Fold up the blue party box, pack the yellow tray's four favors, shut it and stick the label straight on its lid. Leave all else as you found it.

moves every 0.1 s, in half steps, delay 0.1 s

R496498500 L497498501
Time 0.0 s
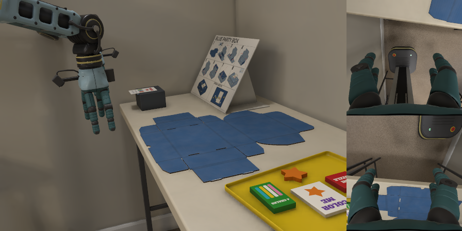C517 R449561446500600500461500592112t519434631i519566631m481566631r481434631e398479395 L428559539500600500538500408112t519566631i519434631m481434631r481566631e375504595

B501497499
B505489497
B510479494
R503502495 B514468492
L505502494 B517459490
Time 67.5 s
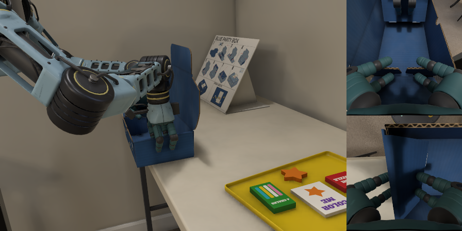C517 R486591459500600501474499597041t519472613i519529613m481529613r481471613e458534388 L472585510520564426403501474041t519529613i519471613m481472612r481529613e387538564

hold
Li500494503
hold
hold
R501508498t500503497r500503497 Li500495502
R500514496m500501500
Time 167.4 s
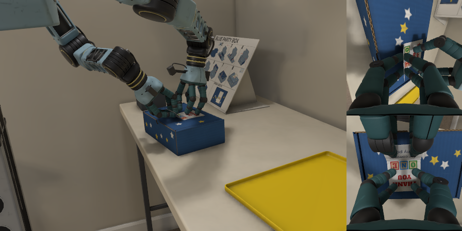C517 R507573498478597489456500590030t518476631i519523631m481522631r481476631e493492438 L492572491558576528569435533000t518504631i519494630m481495631r481506631e415524536

hold
Lt500494497i500512494m500512494r500488494
Rm500502501r500501501 Lt500500499i500499500m500499500r500499500
Lt500502500i500498500m500498500r500502500
Lt500504500i500496500m500496500r500504500
Lt500511500i500490500m500491499r500510500
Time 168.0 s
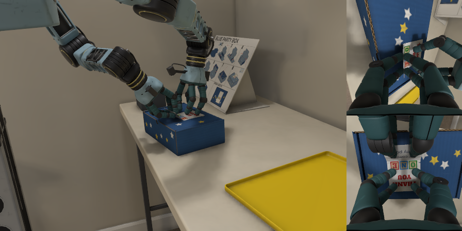C517 R507574498478597489456500590030t518476631i519523631m481522631r481477631e493492438 L492572491558576528569435533000t518507631i519491631m481492631r481508631e415524536

Rm500502501r500501501 Li500489500m500491499r500510500
Li500490499m500494500r500506500
L497498501i500493499
Li500495499
Li500496500
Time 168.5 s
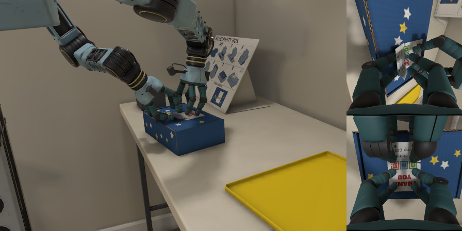C517 R507574498478597489456500590030t518476631i519523631m481523631r481477631e493492438 L493572491558576528569435533020t518516631i519480631m481483631r481516631e415524536

Rm500503501 Li500497500
L497498501i500502501
Li500506501
L499500502
L502500501
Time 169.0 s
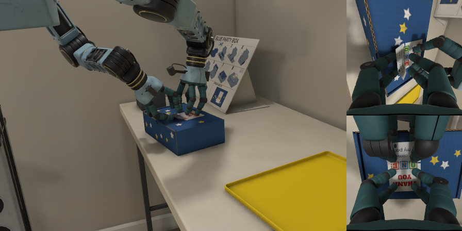C517 R507574498478597489456500590030t518476631i519523631m481523631r481477631e493492438 L492572491558576529569435533020t518516631i519480631m481483631r481516631e415524536

hold
hold
hold
L498498499m500500499
L495498497
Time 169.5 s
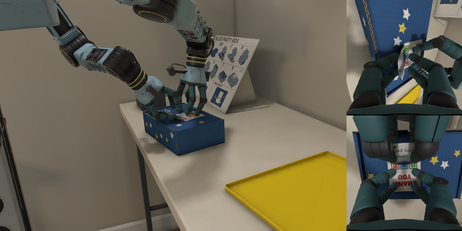C517 R507574498478597489456500590030t518476631i519523631m481523631r481477631e493492438 L493572491558576529569436533017t518516631i519483631m481484631r481516631e415524536

L489498495
L486496493
R498500499500500500500 L500498500
hold
hold
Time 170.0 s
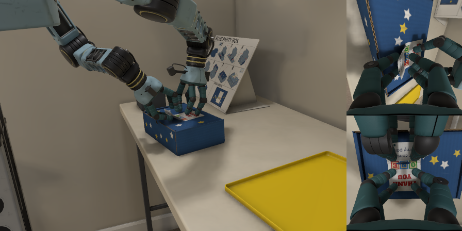C517 R507574498478597489456501590030t518476631i519523631m481523631r481477631e493492438 L492572491558576529569435533017t518516631i519483631m481483631r481516631e415524536

Rm500503501 Lm500501500
hold
hold
R498500499m500502501 L502500501t500502501i500499500m500498501r500502500
L504500502m500497501
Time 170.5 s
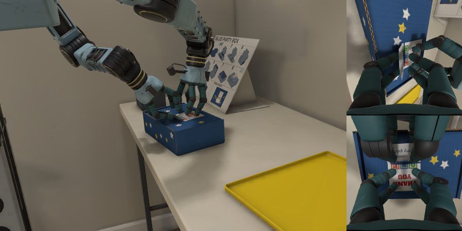C517 R507574498478597489456500590030t518476631i519523631m481524631r481477632e493492438 L493572491558576528569436533017t518517631i519483631m481485630r481516631e415524536

Lt500501500
hold
Rr500500499 L500500500
hold
Rm500502500
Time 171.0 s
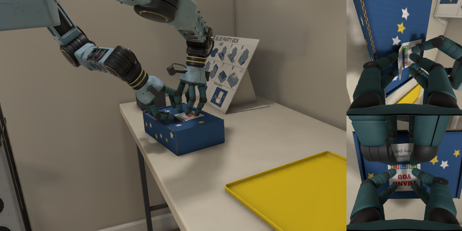C517 R507574498478597489456500590030t518476631i519523631m481523632r481477631e493492438 L493572491558576528569436533020t518518631i519482632m481482631r481518631e416524536

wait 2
L496498498
L493498497
L489498495
L487498494
L486498493
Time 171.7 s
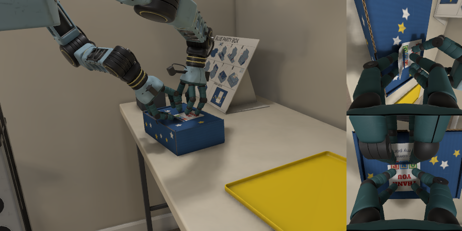C517 R507574498478597489456500590030t518476631i519523631m481523631r481477631e493492438 L492572491558576528569436533020t518518631i519482632m481482631r481518631e415524536

L486498493
L486498493
L487498494
L487498494
L487498494
